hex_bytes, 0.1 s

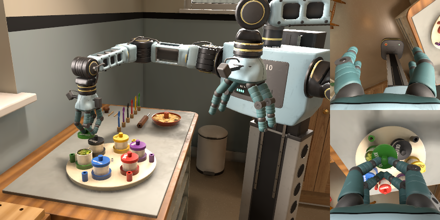R -253 409 952, 0 100 1, 44 -1 90, 9, tips 19 -13 130, 19 12 131, -19 2 128, -19 -8 129. L 176 227 626, 0 100 0, -67 0 74, 112, tips 19 66 131, 19 -66 131, -19 -66 131, -19 66 131. Base. Camera 561, 1 33 94, 100 -2 0

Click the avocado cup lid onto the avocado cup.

7CF7A38787FE7FD7ACFFF800800800800800800800800800800800800800800800800800800000800800800800800800800800800800800800800800800
